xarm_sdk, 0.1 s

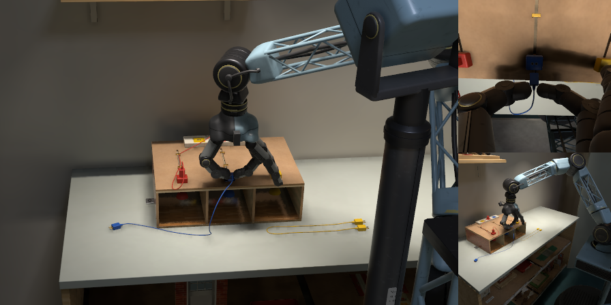R 645 271 137, 6 -1 -100, -9 -100 1, 6, tips 0 -17 158, 30 107 170, 0 13 161, -30 106 170. Base. Camera -853 616 985, 87 -19 -45, -21 -98 2
arm.set_servo_cartesian([644.6, 271.4, 136.9, 179.5, -3.5, -4.9])
arm.set_gripper_position(36)
arm.move_thumb(0.0, -16.7, 158.0)
arm.move_index(30.3, 106.6, 170.5)
arm.move_middle(0.0, 13.0, 160.7)
arm.move_ring(-30.3, 105.8, 170.1)
base.move(0.0, 0.0, 0.0)

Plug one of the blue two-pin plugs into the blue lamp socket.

arm.set_servo_cartesian([648.4, 271.1, 138.7, 180.0, -2.0, -4.9])
arm.set_gripper_position(0)
arm.move_thumb(0.0, -14.8, 157.1)
arm.move_index(30.3, 109.0, 168.8)
arm.move_middle(0.0, 8.9, 158.7)
arm.move_ring(-30.3, 109.8, 168.1)
base.move(0.1, 0.0, 0.0)
